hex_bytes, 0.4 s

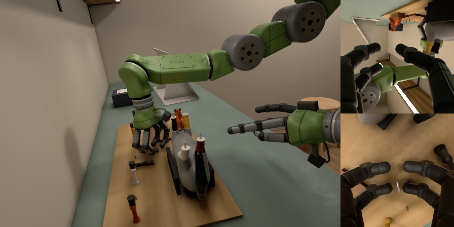R -89 346 544, 8 100 -5, -56 0 -83, 16, tips 18 -16 130, 18 16 131, -18 15 130, -18 -15 130. L 181 230 444, -60 22 77, -78 2 -62, 21, tips 18 4 145, 18 -33 147, -18 -33 146, -18 99 132. Base. Camera 359, -5 38 92, 99 12 0

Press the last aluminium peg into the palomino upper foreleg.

80180481F800800800E02800800800800800800800800800800800800800800800800800800D3F800800800800800800800800800800800800800800800
